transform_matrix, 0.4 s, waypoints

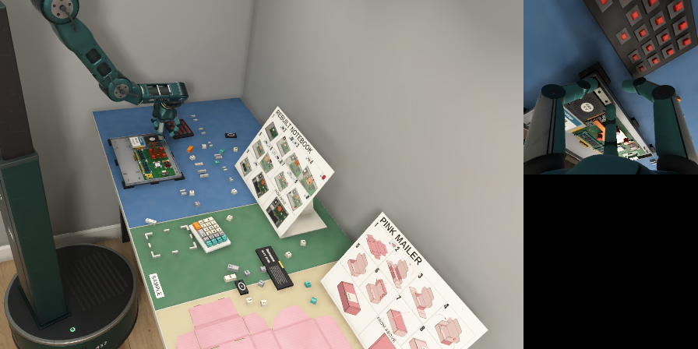R 477 68 28, 0 0 -100, 26 -97 0, 45, tips 0 -32 152, 24 14 151, -29 17 152. Base. Camera -370 -1361 1139, 57 56 -61, 76 -63 14
matrix: 0.967 0.256 0.001 0.477 0.256 -0.967 0.003 0.068 0.001 -0.003 -1.000 0.028; gripper: 0.045; thumb: 0.000 -0.032 0.152; index: 0.024 0.014 0.151; middle: -0.029 0.017 0.152
base: 0.000 0.000 0.000

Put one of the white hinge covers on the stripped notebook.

matrix: 0.966 0.258 0.002 0.477 0.258 -0.966 0.003 0.068 0.003 -0.002 -1.000 0.032; gripper: 0.048; thumb: 0.000 -0.035 0.153; index: 0.026 0.015 0.151; middle: -0.028 0.017 0.152
base: 0.000 0.000 -0.001
